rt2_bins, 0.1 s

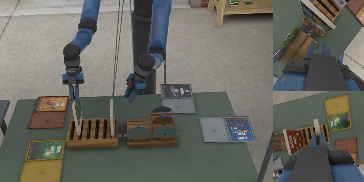R 767 73 270, 41 23 -88, 49 -87 1, 13. L 587 264 208, 29 -32 -90, -56 -82 11, 29. Base. Camera 1715 928 1303, -68 -37 -63, -46 89 -2

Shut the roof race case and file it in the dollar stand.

0 127 128 123 128 128 128 255 128 128 128 128 128 128 176 128 128 128
